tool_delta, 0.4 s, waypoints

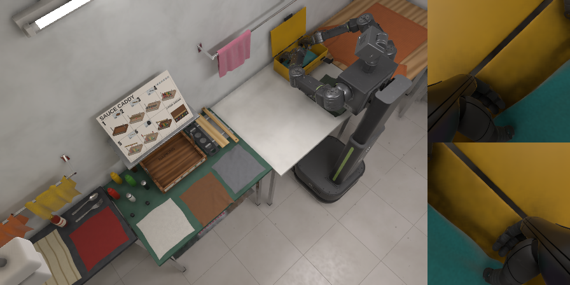R 466 1753 1698, -4 100 5, -64 -7 77, 26, tips 13 20 104, 18 59 105, 4 59 105, -10 59 102, -23 61 92. L 337 1753 1591, -4 100 5, 64 7 -77, 26, tips 13 -20 104, 18 -59 106, 3 -59 105, -10 -59 102, -23 -61 91. Base. Camera 1821, -9 87 48, 99 10 0

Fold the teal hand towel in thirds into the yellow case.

R500502469498500500501t500500500i500500500m499501501r500500500l500500500 L499498468502500500501t500500500i500500500m500500500r500500500l500500500 B500500500
